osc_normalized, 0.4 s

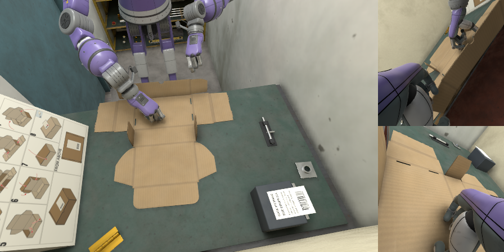R 574 -20 861, 0 -1 -100, 64 77 -1, 24, tips 15 20 105, 17 73 106, 6 44 72, -10 41 64. L 407 192 935, 28 16 -95, -91 36 -21, 28, tips 17 -17 107, 16 -77 108, 6 -44 75, -10 -41 66. Base. Camera 1073 72 1557, -52 6 -85, 16 99 -3

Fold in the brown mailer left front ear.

[0.000, 0.000, 0.000, 0.000, 0.000, 0.000, 0.45, 0.000, 0.000, 0.000, 0.000, 0.000, 0.000, 0.000, 0.000, 0.000, 0.000, 0.000, 0.000, -0.140, 0.178, -0.036, 0.092, -0.076, -0.100, 0.41, 0.000, 0.000, 0.000, 0.000, 0.000, 0.000, 0.000, 0.000, 0.000, 0.000, 0.000, 0.000, 0.000, 0.000, 0.000]
